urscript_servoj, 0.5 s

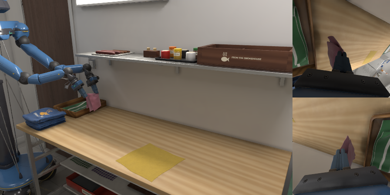R joints -21 42 60 -10 -70 -52, 754 6 183, 55 3 -83, -80 29 -52, 3. L joints -3 49 48 18 -69 -112, 795 117 181, 45 -30 -84, 79 -30 53, 3. Torso joints 736. Base. Camera 1651 -1605 724, -23 92 -30, 97 24 -2
servoj([-0.3719, 0.7404, 1.0460, -0.1817, -1.2254, -0.8994]) # right
rq_move(247) # right
servoj([-0.0500, 0.8485, 0.8419, 0.3069, -1.2059, -1.9575]) # left
rq_move(247) # left
set_torso([0.736])
set_base([0.000, 0.000, 0.0000])

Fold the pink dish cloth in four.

servoj([-0.3734, 0.7424, 1.0421, -0.1835, -1.2243, -0.8976]) # right
rq_move(240) # right
servoj([-0.0482, 0.8497, 0.8384, 0.3084, -1.2046, -1.9612]) # left
rq_move(255) # left
set_base([0.000, 0.001, 0.0007])
